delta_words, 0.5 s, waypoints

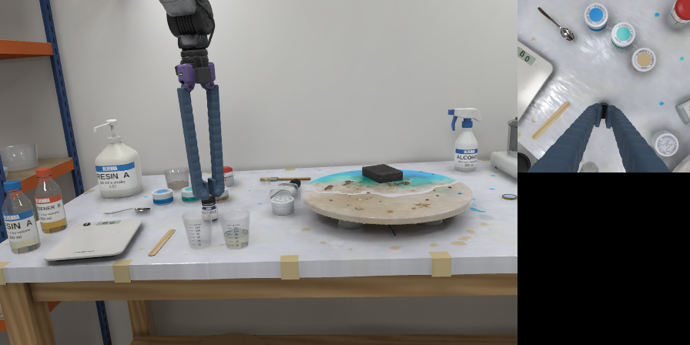R -150 294 1041, 0 100 0, 87 0 50, 9. Camera 382, -2 24 97, 100 7 0

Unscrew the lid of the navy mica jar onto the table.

R left 1 up 1 tipaway 0 open 41
